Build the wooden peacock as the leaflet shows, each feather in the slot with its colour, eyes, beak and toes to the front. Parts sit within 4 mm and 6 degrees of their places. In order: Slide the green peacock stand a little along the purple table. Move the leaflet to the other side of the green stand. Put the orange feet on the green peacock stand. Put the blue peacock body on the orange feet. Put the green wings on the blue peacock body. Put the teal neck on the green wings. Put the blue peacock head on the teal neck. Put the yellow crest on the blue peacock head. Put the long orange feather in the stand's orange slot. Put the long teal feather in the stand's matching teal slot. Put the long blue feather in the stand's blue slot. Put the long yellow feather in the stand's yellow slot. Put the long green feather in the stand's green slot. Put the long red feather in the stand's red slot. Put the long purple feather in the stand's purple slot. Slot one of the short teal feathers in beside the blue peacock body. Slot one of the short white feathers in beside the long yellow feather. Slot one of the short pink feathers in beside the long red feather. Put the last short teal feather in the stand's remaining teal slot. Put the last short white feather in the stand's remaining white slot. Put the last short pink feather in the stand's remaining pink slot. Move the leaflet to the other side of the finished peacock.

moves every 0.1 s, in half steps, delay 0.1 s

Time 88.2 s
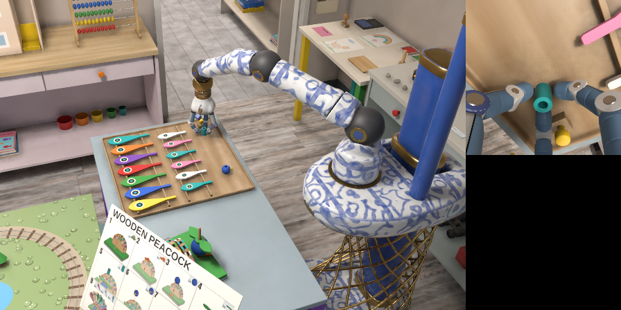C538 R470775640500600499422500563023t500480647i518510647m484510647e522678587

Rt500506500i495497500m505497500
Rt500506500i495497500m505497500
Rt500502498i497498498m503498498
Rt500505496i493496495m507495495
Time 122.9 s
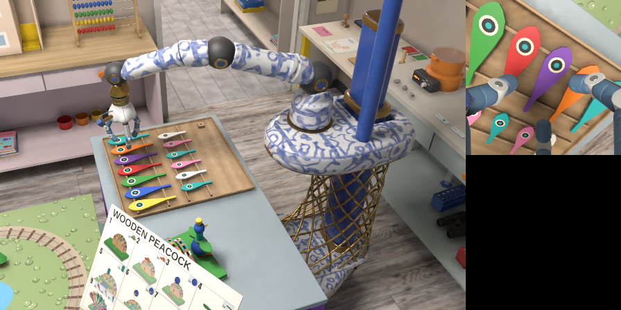C538 R406753597500600500462500592059t500462647i532518646m468519647e484672602

B501464500
B500471500
B500479500
B500487500
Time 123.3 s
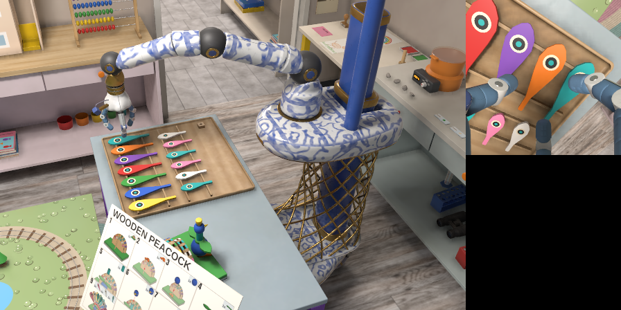C538 R400753611500600500462500592059t500462647i532518646m468519647e479672614

hold
hold
hold
hold
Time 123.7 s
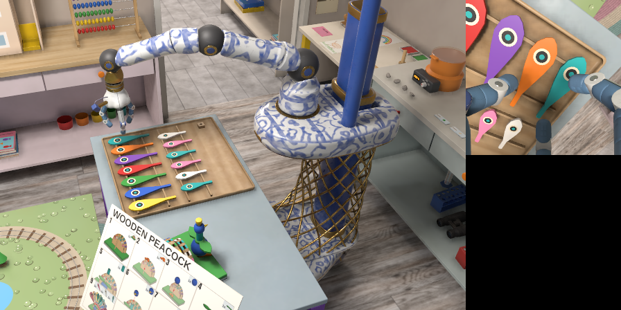C538 R400753613500600500462500592059t500462647i532518646m468519647e479672615

hold
R500504500
R500516500e500518500
R500534500e500534500
